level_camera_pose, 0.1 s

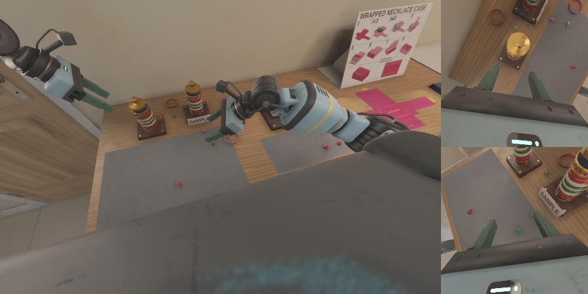R -34 393 318, -71 70 4, 5 -1 100, 78. L -350 307 357, 37 90 23, 52 0 -85, 62. Base. Camera 1329, 0 85 53, 100 0 0
R491598329429570504505499600078 L413577339537590523552500415062 B500500500

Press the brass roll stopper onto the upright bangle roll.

R492598330 L405578335549582530553500415066
